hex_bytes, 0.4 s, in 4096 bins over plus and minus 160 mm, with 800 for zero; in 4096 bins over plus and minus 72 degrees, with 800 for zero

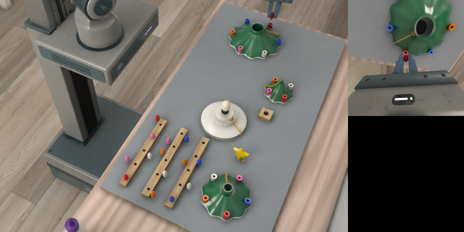R 362 1069 1225, 0 100 -1, -98 0 19, 13. Base. Camera 1155, 0 81 58, 100 0 0

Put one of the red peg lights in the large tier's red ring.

8067F69167FD7F2800EA1800800800
